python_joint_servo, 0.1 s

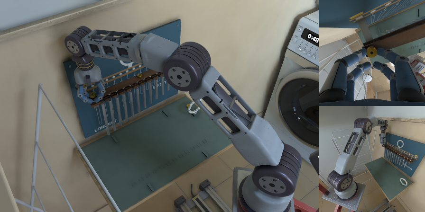R joints 17 43 58 0 79 137, 925 -203 355, 1 0 -100, -90 -43 0, 20, tips 18 -18 147, 18 18 147, -18 10 144, -18 -10 144. Torso joints 459. Base. Camera 505 582 1165, 14 -69 -71, -98 -19 -1
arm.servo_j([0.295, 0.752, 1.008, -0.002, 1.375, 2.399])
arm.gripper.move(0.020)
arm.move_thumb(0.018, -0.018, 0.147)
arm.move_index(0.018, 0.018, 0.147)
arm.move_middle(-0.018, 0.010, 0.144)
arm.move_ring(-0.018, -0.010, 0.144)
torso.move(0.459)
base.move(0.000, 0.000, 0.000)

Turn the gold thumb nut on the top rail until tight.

arm.servo_j([0.288, 0.771, 0.970, -0.005, 1.396, 2.807])
arm.gripper.move(0.005)
arm.move_thumb(0.019, -0.013, 0.146)
arm.move_index(0.017, 0.011, 0.145)
arm.move_middle(-0.018, 0.011, 0.145)
arm.move_ring(-0.018, -0.011, 0.145)
